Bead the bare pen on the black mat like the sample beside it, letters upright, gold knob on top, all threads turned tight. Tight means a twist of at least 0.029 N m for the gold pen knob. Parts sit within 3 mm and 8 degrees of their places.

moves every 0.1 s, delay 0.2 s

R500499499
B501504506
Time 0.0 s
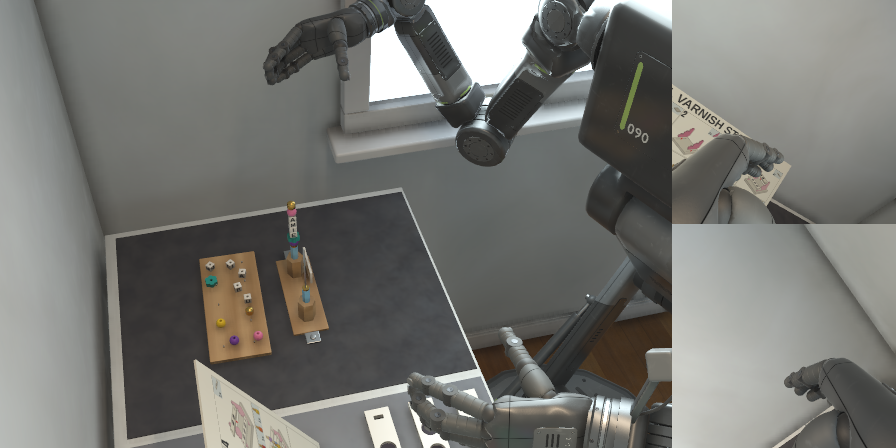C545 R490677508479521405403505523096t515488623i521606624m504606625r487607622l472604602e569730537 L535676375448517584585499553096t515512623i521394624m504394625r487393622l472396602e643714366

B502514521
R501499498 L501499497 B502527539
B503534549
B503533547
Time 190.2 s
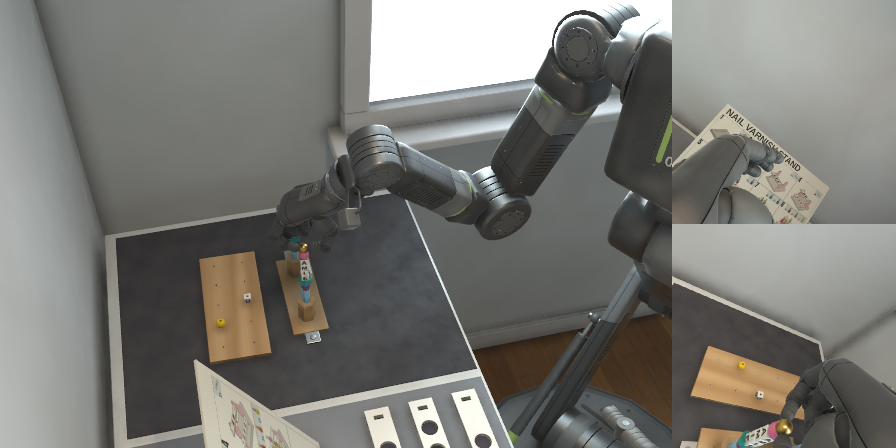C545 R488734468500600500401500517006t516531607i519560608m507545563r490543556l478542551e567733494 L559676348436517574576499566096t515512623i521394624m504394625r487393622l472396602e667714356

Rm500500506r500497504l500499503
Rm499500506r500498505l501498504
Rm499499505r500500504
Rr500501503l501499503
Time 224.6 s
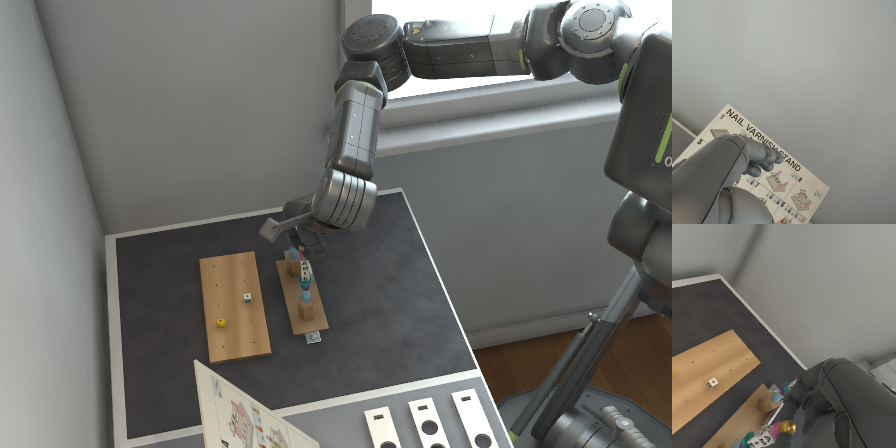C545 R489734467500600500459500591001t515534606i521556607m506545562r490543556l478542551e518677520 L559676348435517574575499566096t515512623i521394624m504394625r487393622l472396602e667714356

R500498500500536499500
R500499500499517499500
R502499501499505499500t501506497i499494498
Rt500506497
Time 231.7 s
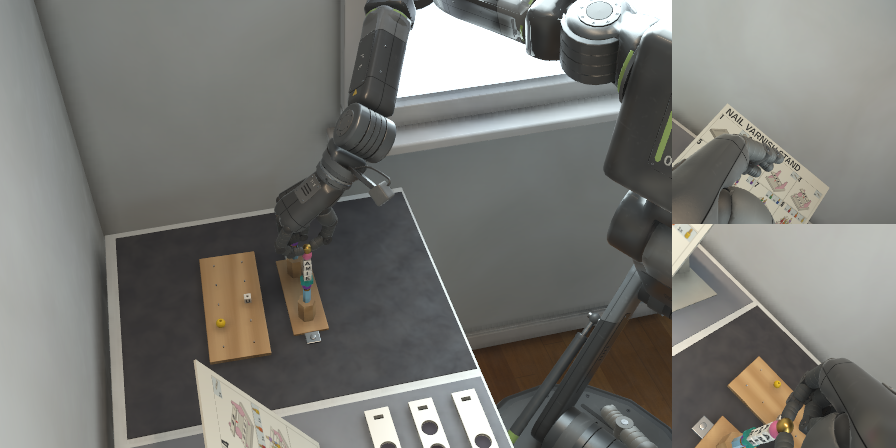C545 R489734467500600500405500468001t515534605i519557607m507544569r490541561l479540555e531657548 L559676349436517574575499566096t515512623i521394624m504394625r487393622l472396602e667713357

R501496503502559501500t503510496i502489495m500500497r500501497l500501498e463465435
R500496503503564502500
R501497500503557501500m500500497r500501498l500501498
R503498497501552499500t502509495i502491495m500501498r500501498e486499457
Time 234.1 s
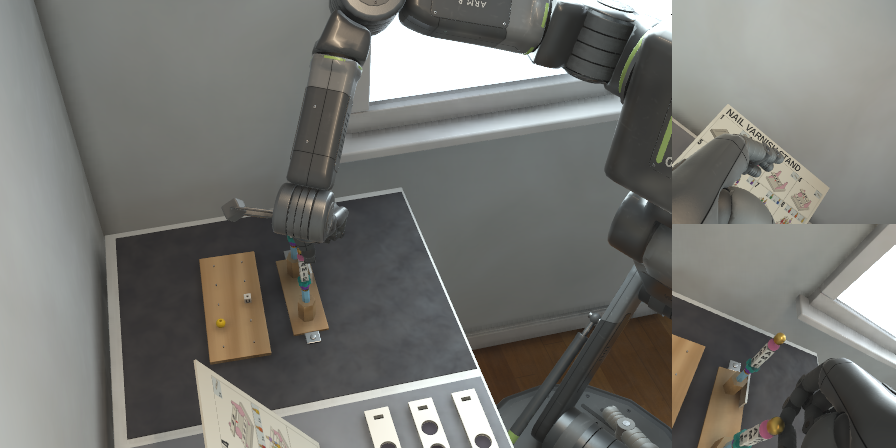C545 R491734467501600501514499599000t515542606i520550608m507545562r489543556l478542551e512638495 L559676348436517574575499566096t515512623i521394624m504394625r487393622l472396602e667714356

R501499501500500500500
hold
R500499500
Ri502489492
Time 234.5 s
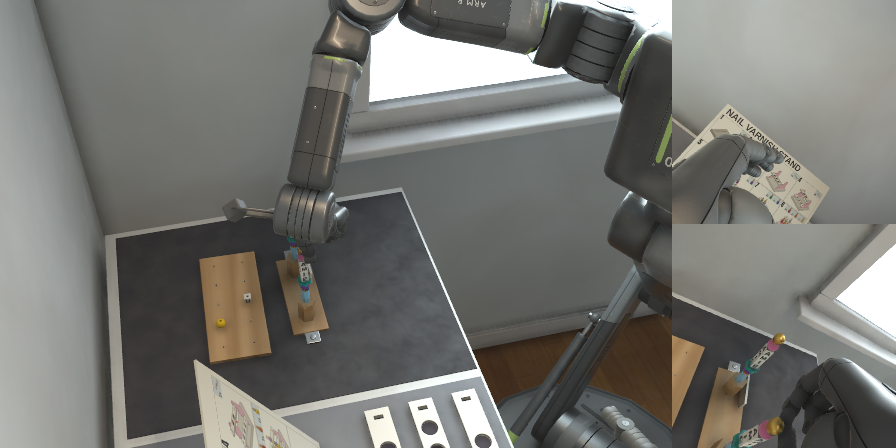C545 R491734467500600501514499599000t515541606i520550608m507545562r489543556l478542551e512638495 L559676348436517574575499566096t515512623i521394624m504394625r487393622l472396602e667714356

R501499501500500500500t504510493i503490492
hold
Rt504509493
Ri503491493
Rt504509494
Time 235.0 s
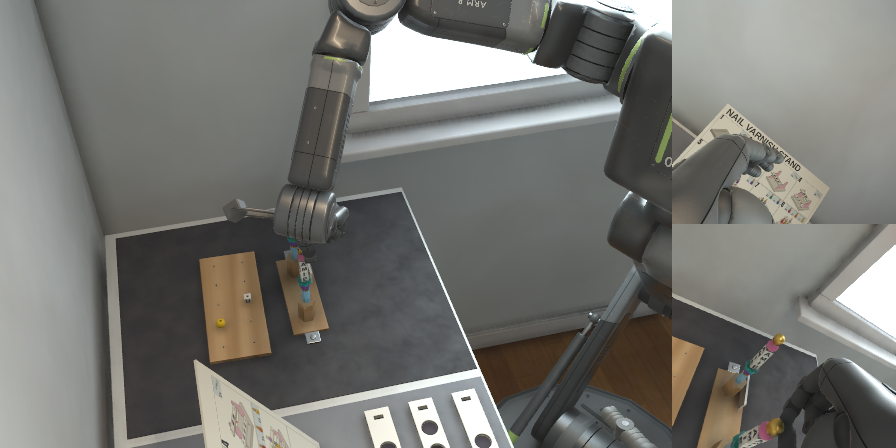C545 R491734467500600501514499599000t515541605i519550607m507545562r489543556l478542551e512637495 L559676348436517574575499566096t515512623i521394624m504394625r487393622l472396602e667714356

Rt504507495i503494494m500500501l500500501
Rt502499498i501503498m500500502r500500503
Rt502488502i499515501m500500506r501498508l501498504
Rt502484502i499519502m500499506r500498506l501498505
Rt502484503m499500506r500499503
Rt501492501i499506501m499500506r500500502
Rt500499500i499500500m500499505r500500502l500500502
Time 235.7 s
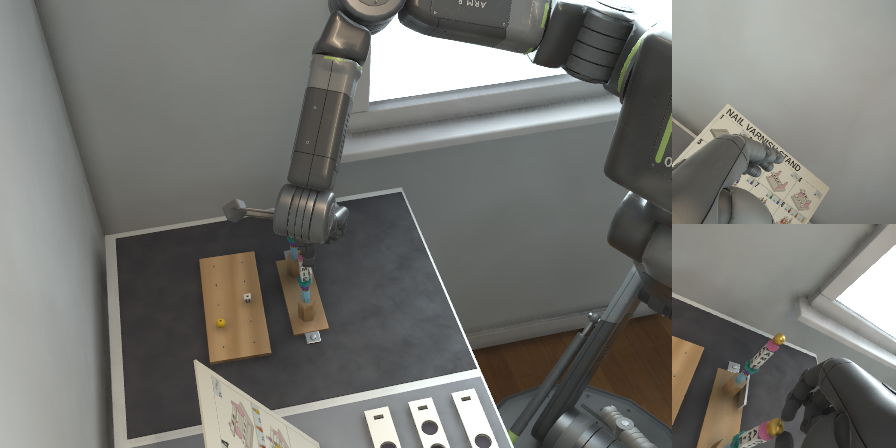C545 R491734467501600501514499599008t516531606i519563608m507545568r490541562l478540554e512637495 L559676348436517574576499566096t515512623i521394624m504394625r487393622l472396602e667714356

Rt500502500r500500502
Rt500503500r500500502l500500502
Ri500499500
hold
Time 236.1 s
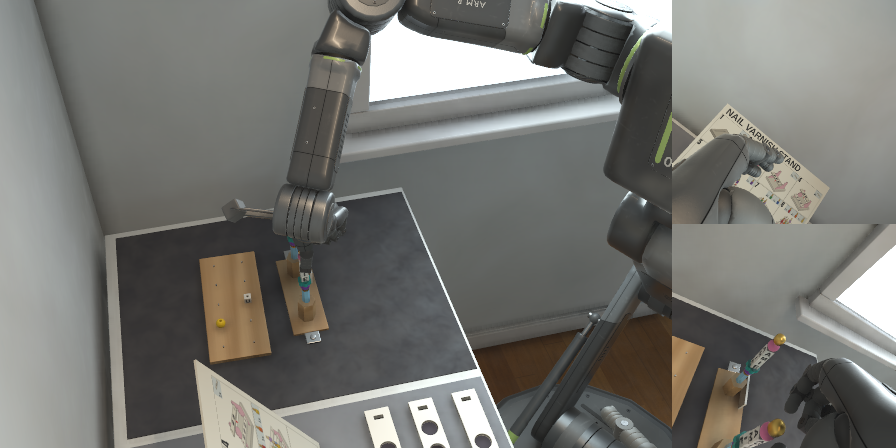C545 R491734467501600501514499599016t517525606i518568608m506544574r490541564l478540557e512637495 L559676348436517574576499566096t515512623i521394624m504394625r487393622l472396602e667714356

R498498498t500501500l501500501
R492496495499500501500e499504500
R490495495499494500500t500501500i500499500l501499501e498509504
R493497498499483500500e498512514
R499499501499470500500e499514525
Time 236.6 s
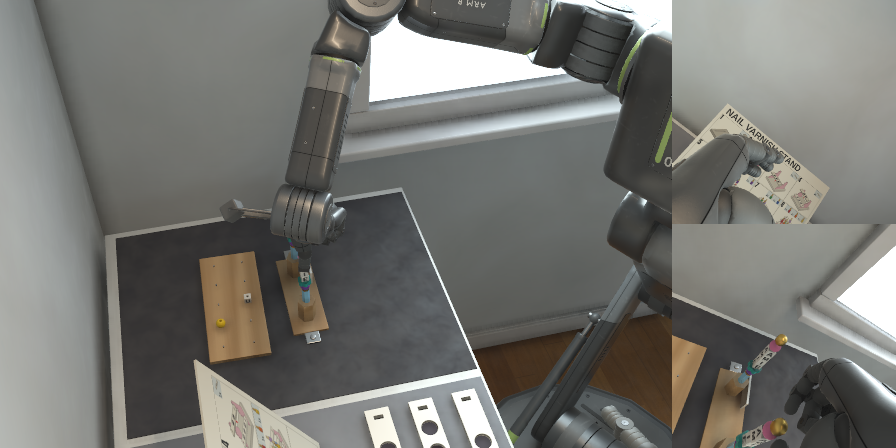C545 R490734466500600501514499599013t517527607i518567608m506543574r490541566l479540559e512638494 L559676348436517574575499566096t515512623i521394624m504394625r487393622l472396602e667714356

R501499502499458500500e501519537
R501499501500450500500e503525544
R500499501500447501500e507528549 Le501499500
R498498500499451501500
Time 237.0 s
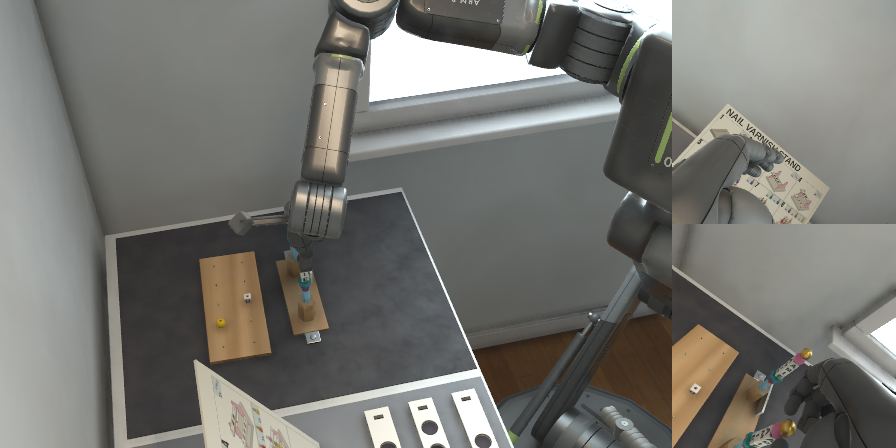C545 R488733466501600500475501597012t517528607i518566608m506543574r490541566l479539560e511644504 L559676348436517574576499566096t515512623i521394624m504394625r487393622l472396602e667714356

R499499500499459501500e512512538 Le501500500
R500498500500471501500
R501499501500485501500
hold
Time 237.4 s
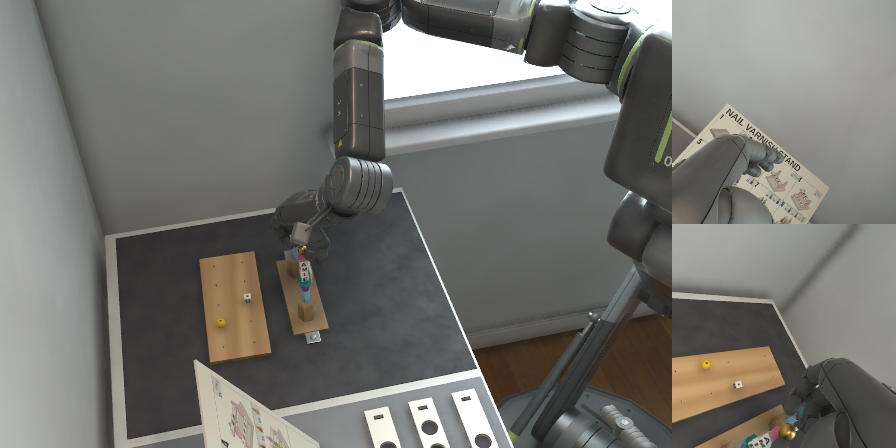C545 R487733466501600500419501559012t517528607i518566608m506543574r490541566l479539560e515652522 L559676349436517574576499566096t515512623i521394624m504394625r487393622l472396602e667713356

R501499499500500500500
hold
hold
R502500501500501500500t500504500i500495500
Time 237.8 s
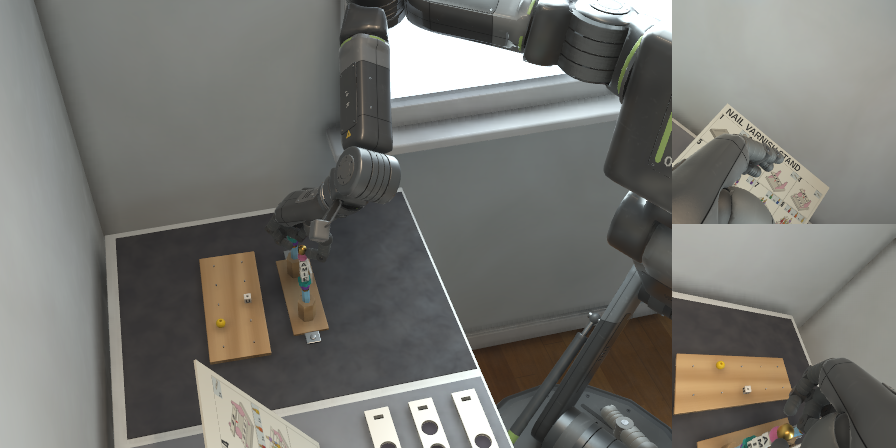C545 R487733466500600500412500547012t517528607i518566608m506543574r490541566l479539560e516653525 L559676349436517574576499566096t515512623i521394624m504394625r487393622l472396602e667713356

R503500502
R504500502500501500500i500494500
R503500501500502500500t500502500i501494500
Rt500502500i501494500
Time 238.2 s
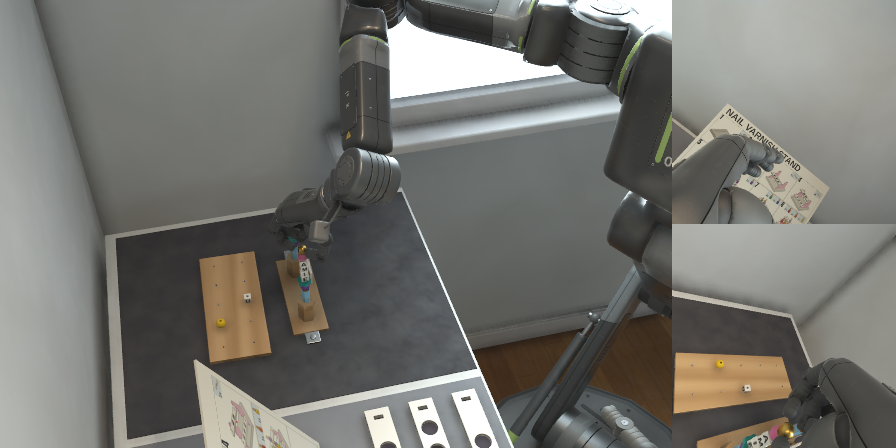C545 R487733466500600500412500548008t517530607i518563608m507543574r490541566l479539560e516653525 L559676348436517574576499566096t515512623i521394624m504394625r487393622l472396602e667713356

R502499500500501500500t500503500i501494500
R502499500500501500500t501503498i501496497m500500499r500500499l500500499
R501499500500503500500t501508495i501492494m500500497r500500497l500500498
R501499500500512500500t501512493i502489492l501500497
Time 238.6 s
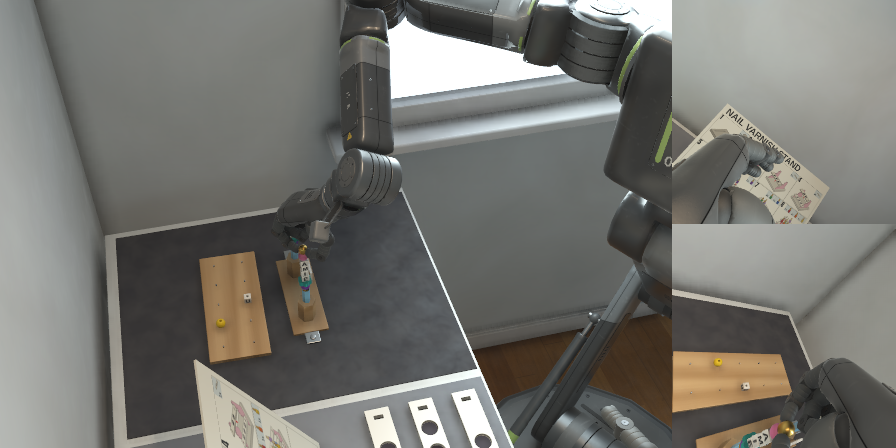C545 R488734466500600500413500550003t517532607i519557609m507543574r490541566l479539560e516653525 L559676348436517574575499566096t515512623i521394624m504394625r487393622l472396602e667713356

R501499500500523500500t501511494m500500497r500500497
R502499499500536500500t502512494i503487493m500500497r500500497l501501497
R502499499500544500500m500500497r500500497
R502499498500538500500m500500497r500500497l500500498
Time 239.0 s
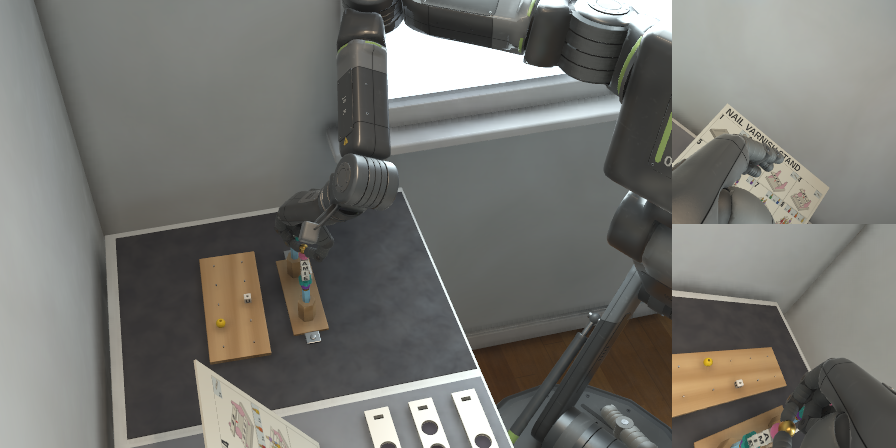C545 R488734467500600500423500564001t517534605i519557608m507543571r490540563l479539557e515653521 L559676349436517574575499566096t515512623i521394624m504394625r487393622l472396602e667713356

R502498499501526500500t502512494m500500497r500500497l500500498
R502498500500519500500t501507497i502492496m500500497l500500498
R502498500500518500500t500503499i501496498m500500497r500501497l500501498
R503498500500517500500t499501499i500497498m500500497
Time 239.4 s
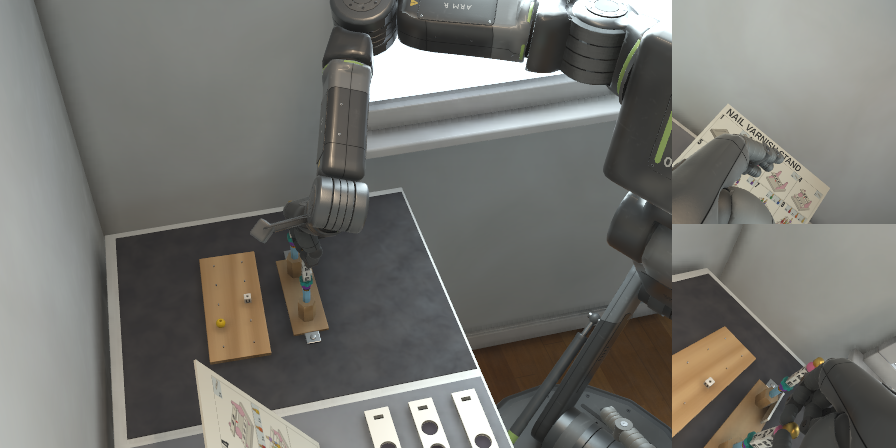C545 R489734466501600500464500593000t518535605i519554607m507544567r490540559l479540554e512655512 L559676348436517574575499566096t515512623i521394624m504394625r487393622l472396602e667713356

R503498500500516500500t499503499i500497498m500501498l500501499
R503499500500513500500t500505498i501495497r499501499l500501499
R503499500500509500500t500506497i501494496m500501499
R504498500500506500500t500506496i501494496r500502499
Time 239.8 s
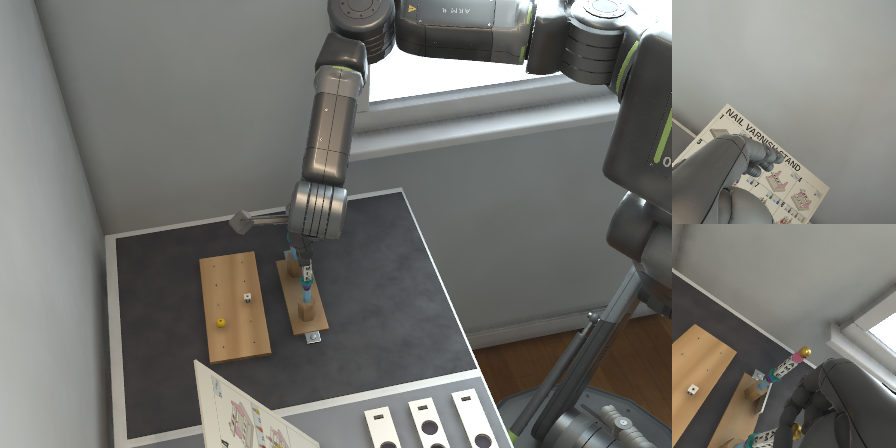C545 R488734466500600500489500599000t519538604i519551606m507544563r490541557l479541552e511657509 L559676349436517574575499566096t515512623i521394624m504394625r487393622l472396602e667713356

R504498499500505500500t500507496i501494496
R503498499500506500500t500510495i501491495e499497495
R503499500500506501500i500492496
R503499500500506501500t500510495i500491495
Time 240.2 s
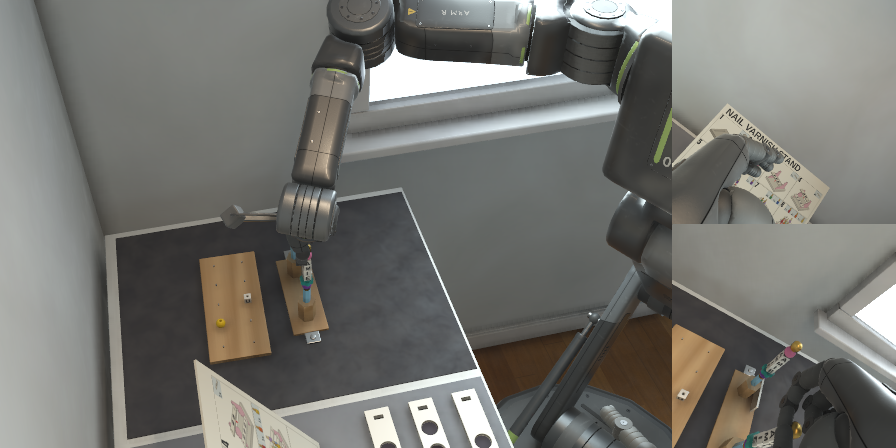C545 R488734466501600500501500600000t519539604i522549605m507545563r490543556l478541551e511657508 L559676349436517574575499566096t515512623i521394624m504394625r487393622l472396602e667713356

R504500497500504500500t501511495i501490495e501515501
R504499496499504499500t501511494i502490494e503534504
R503499500500505500500t501512494i502489494e506538509
R503500502500504500500i502488493e505525507
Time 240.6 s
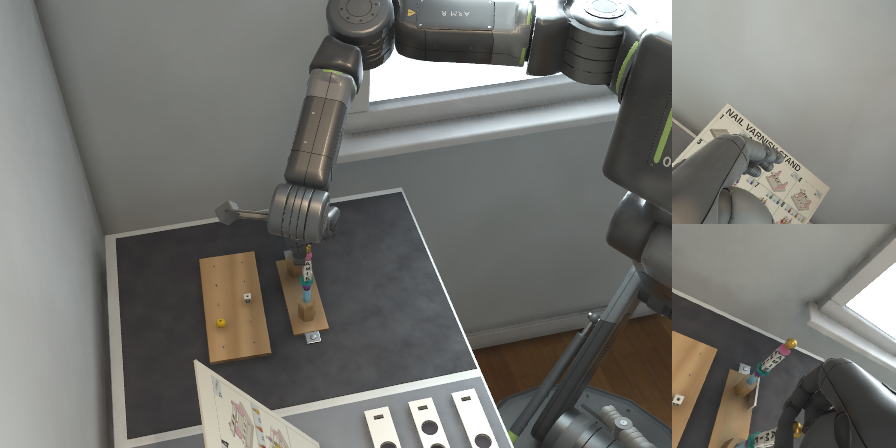C545 R488734465500600500510500600000t518540605i520549606m507545562r490543556l478541551e511659507 L559676349436518574575499566096t515512623i521394624m504394625r487393622l472396602e667713356

hold
hold
Rt501513493
R501499500500500500500
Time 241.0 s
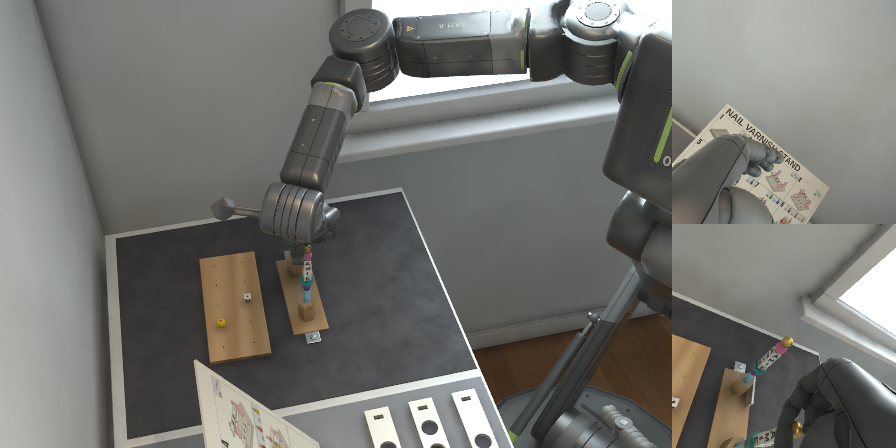C545 R488734466501600500516500599000t518540606i520549607m507545562r490543556l478541551e513669509 L559676348436517574575499566096t515512623i521394624m504394625r487393622l472396602e667713356

hold
hold
R502499500t502513492
R501499500500500500500
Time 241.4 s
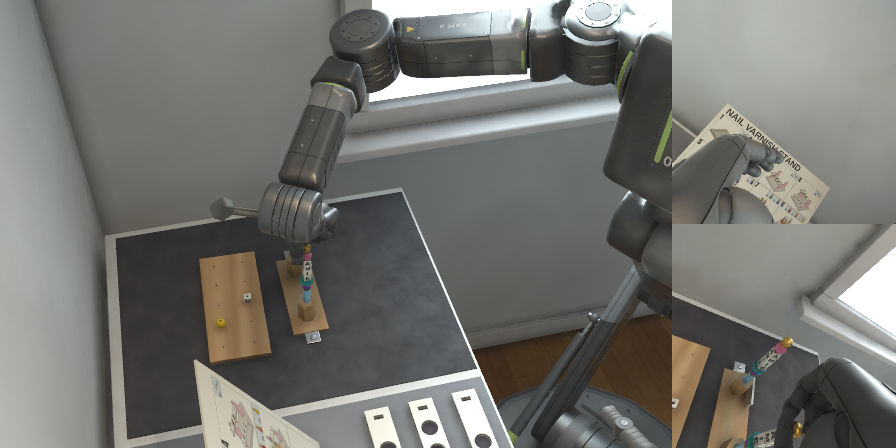C545 R488733466501600500516500599000t518540606i520549607m507545562r490543556l478541551e513669509 L559676348436517574575499566096t515512623i521394624m504394625r487393622l472396602e667713356

hold
hold
Rt502512492
R501499500500500500500i503489492
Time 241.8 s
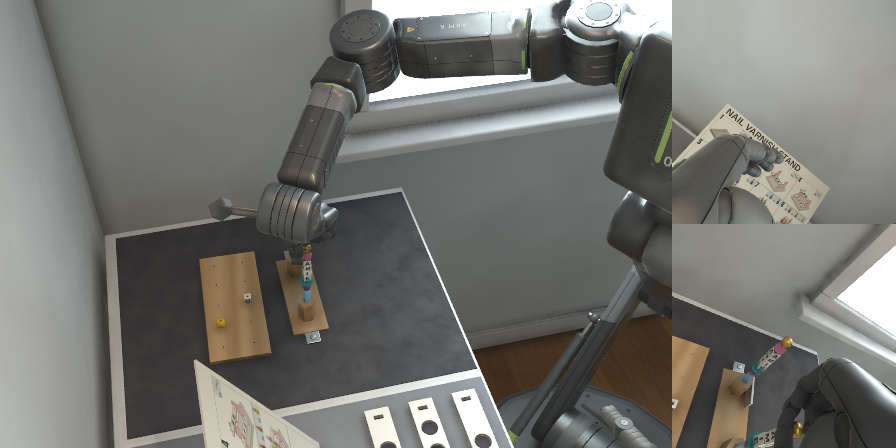C545 R488733466502600500517500599000t518540606i520549607m507545562r490543556l478541551e513669509 L559676348436517574575499566096t515512623i521394624m504394625r487393622l472396602e667713356

Ri503490492
Rt502511492
Ri503491492
R502498500t501510492
Rt501507494i502495494m500500501r499500501l500500501
Rt500498498i500506499m500498504r500497503l501498502
Rt499488502i498517502m500499506r500496506l501498505
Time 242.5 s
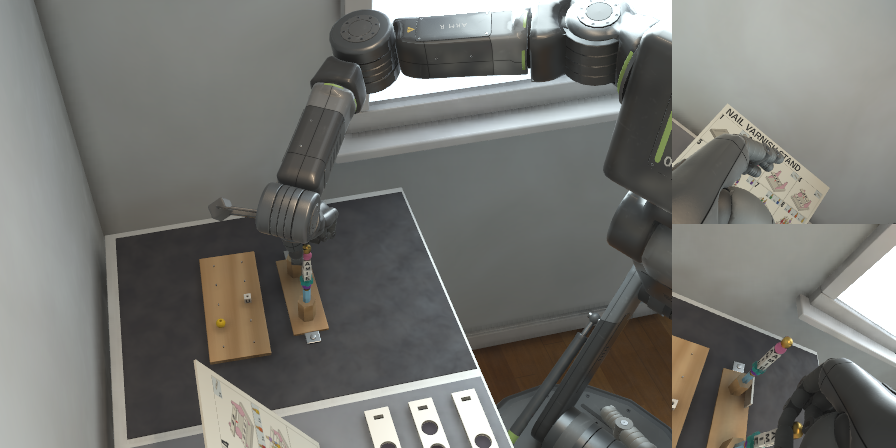C545 R488733466502600500517500599000t518539605i520549606m507545562r490543556l478541551e513669509 L559676348436517574576499566096t515512623i521394624m504394625r487393622l472396602e667713356

Rt499486502i498520504m499499509r500499505l501498507
Rt499488502i498515503r500500504
Rt500495500i499505500m500500505r500500502l500500503
Rt500499500i500499499r500500502
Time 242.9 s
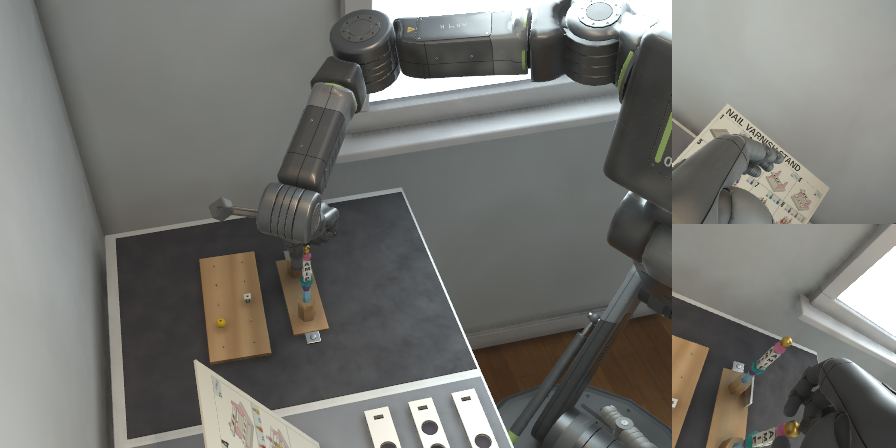C545 R488733466502600500517500599012t517528606i518567608m506543571r490540562l479539557e513669509 L559676348436517574576499566096t515512623i521394624m504394625r487393622l472396602e667713356

Rr500500502l500500501
Rt500501500i500498500r500500502
Rr500500502
Rt500501500i500499500
R502499500500499501500t500501500i500499500
R504500501500498501500
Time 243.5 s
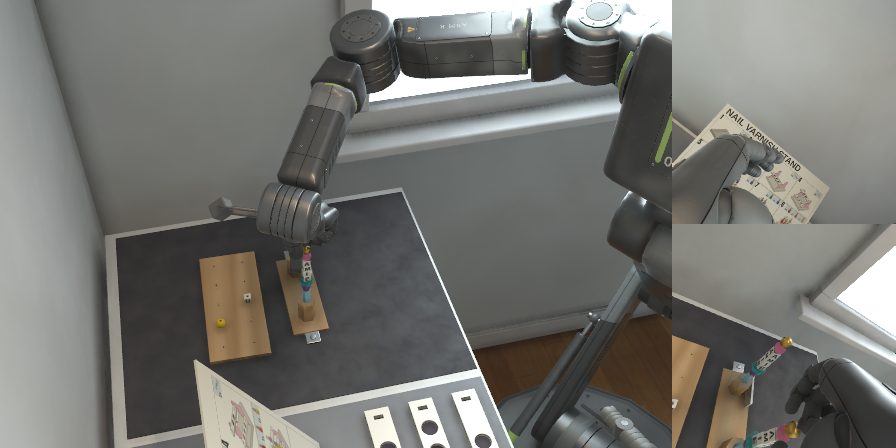C545 R488733466502600500517500599015t517526606i517568608m507543574r490540566l479539560e513669509 L559676348436517574575499566096t515512623i521394624m504394625r487393622l472396602e667713356

R505500501500498501500t500501501i500499500
R503499501
hold
hold
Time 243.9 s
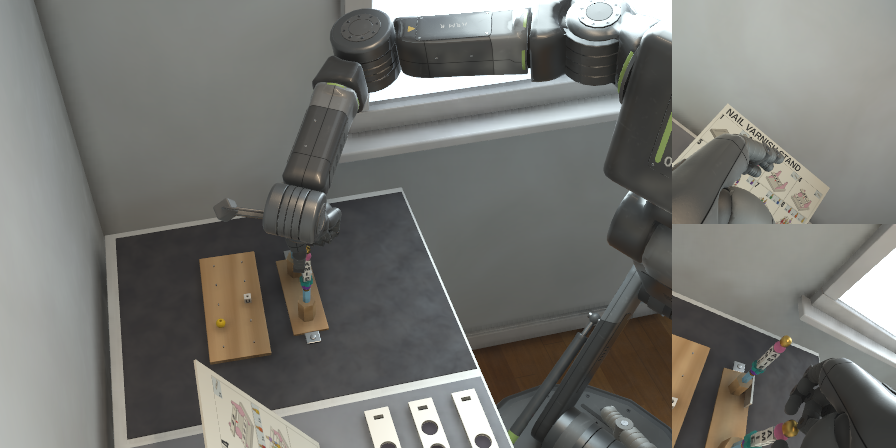C545 R489734466501600500515500599013t517527606i517567608m507543574r490540566l479539560e513669510 L559676348436517574576499566096t515512623i521394624m504394625r487393622l472396602e667713356

hold
Rt501504500i501495500
R502499501
Ri500495500
Rt500502499i500495500
Rt500502499i501495500
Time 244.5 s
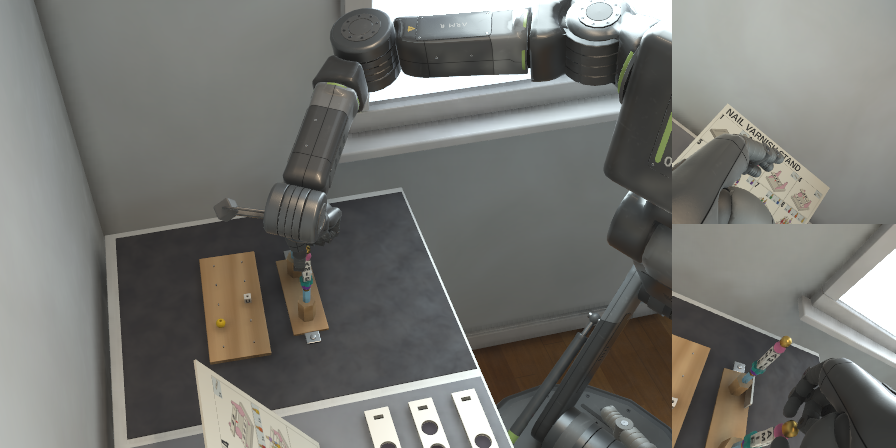C545 R489734466501600500515500599008t518530607i518563608m507543574r490540566l479539560e513669510 L559676348436517574576499566096t515512623i521394624m504394625r487393622l472396602e667713356

Rt500503500i501495500
Rt500503500i501495500
Rt500500499i500498499
Rt500501498i500498498m500500499r500500499
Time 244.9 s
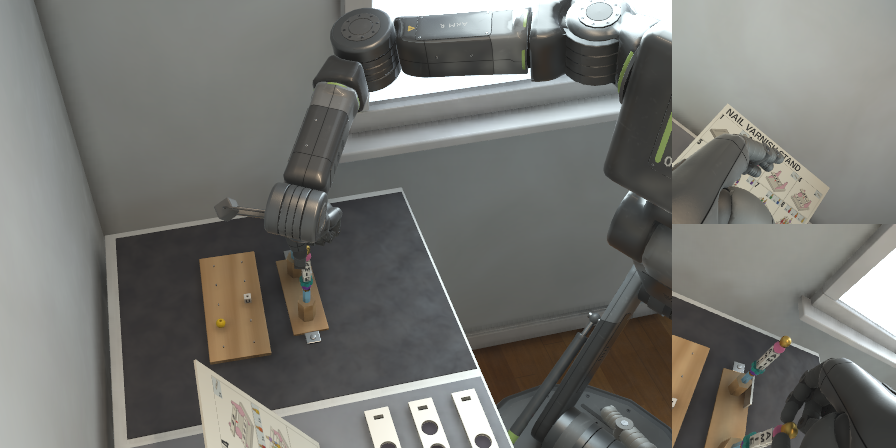C545 R489734466501600500515500599003t518533606i519557608m507543574r490540566l479539560e513669510 L559676348436517574575499566096t515512623i521394624m504394625r487393622l472396602e667713356

R502498500t500501499i500500499m500500499r500500499
R503498500499499500500t500500501i500501501m500500501r500500501
R504498500t500498501i500502501m500500501r500500501
R504498501500497500500t500497500i500503500
